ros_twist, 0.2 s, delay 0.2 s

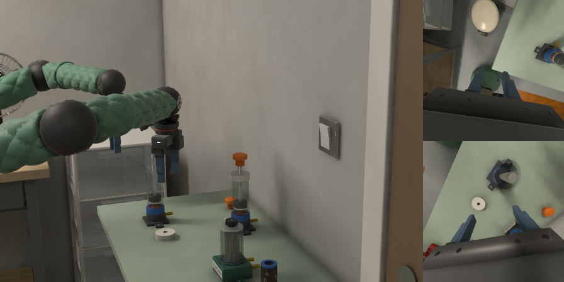R 752 -277 167, 0 0 -100, 71 71 0, 82. L 679 19 183, 0 0 -100, 0 -100 0, 38. Camera 155 -1962 724, 39 89 -25, 91 -40 -2

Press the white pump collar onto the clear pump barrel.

right_twist: {linear: {x: -0.072, y: -0.095, z: -0.186}, angular: {x: -0.03, y: -0.02, z: 0.26}}
right_gripper: {position: 0.082}
left_twist: {linear: {x: 0.000, y: -0.002, z: 0.000}, angular: {x: 0.00, y: 0.00, z: 0.00}}
left_gripper: {position: 0.038}
